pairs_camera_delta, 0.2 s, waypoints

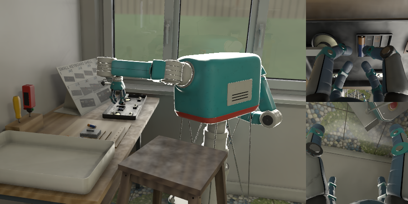R 425 232 1839, -3 97 25, -73 -20 66, 126, tips 0 -73 123, 72 0 123, 0 72 123, -72 0 123. L -207 -3 1734, -2 96 29, -61 -24 76, 29, tips 0 22 123, 20 0 123, 0 -20 123, -21 0 123. Base. Camera 1291, 3 -96 -29

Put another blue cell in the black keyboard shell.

R: position x=+0 y=+0 z=+0 rotation rx=+0.0 ry=+0.0 rz=-0.1 | L: position x=-14 y=+0 z=-42 rotation rx=-0.1 ry=+3.4 rz=+1.0 grip=+4 thumb thumb_x=+0 thumb_y=+2 thumb_z=+0 index index_x=+3 index_y=+0 index_z=+0 middle middle_x=+0 middle_y=-3 middle_z=+0 ring ring_x=-3 ring_y=+0 ring_z=+1 | base forward=+0 left=+0 turn_left=+0.0
